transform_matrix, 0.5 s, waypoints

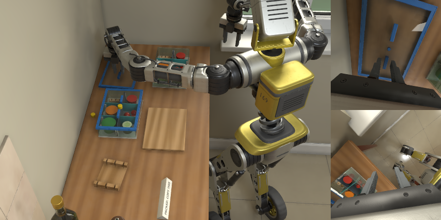R 353 -47 171, 0 0 -100, -83 -55 0, 48. L 546 434 42, 0 0 -100, -57 -82 0, 26. Base. Camera -888 872 1305, 63 -30 -72, -44 -90 -2
right matrix: 0.553 -0.833 0.003 0.353 -0.833 -0.553 -0.003 -0.047 0.004 -0.001 -1.000 0.171; gripper: 0.048
left matrix: 0.821 -0.571 -0.002 0.546 -0.571 -0.821 -0.004 0.434 0.001 0.004 -1.000 0.042; gripper: 0.026
base: 0.000 0.000 0.000

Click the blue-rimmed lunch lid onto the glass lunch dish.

left matrix: 0.822 -0.570 0.000 0.548 -0.570 -0.822 -0.004 0.433 0.002 0.003 -1.000 0.025
